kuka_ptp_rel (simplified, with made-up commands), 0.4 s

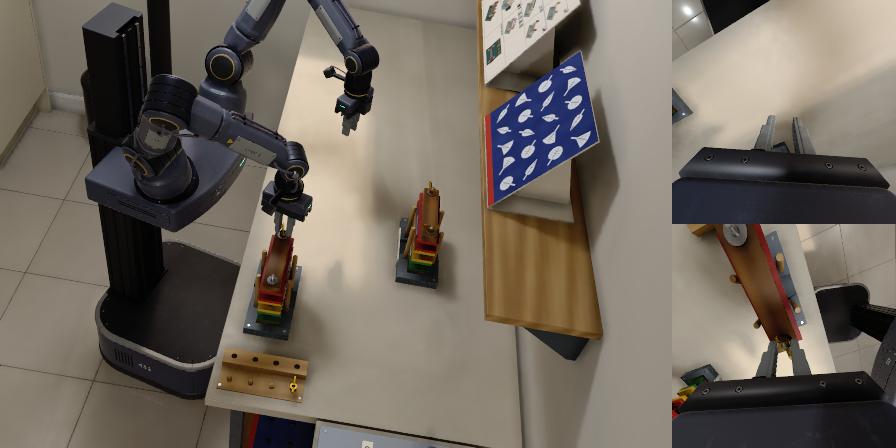R joints 13 25 25 112 -37 56 -54, 411 -189 200, 0 0 -100, -100 4 0, 18. L joints 6 21 16 105 -29 62 10, 430 202 242, 0 0 -100, 26 96 0, 24. Torso joints 570. Base. Camera 822 -1353 1535, -16 67 -72, 92 36 13

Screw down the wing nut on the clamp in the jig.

R: PTP_REL {A1 -7.65, A2 -1.10, A3 -9.58, A4 0.15, A5 4.12, A6 -2.32, A7 43.42}
R: GRIP(15.8)
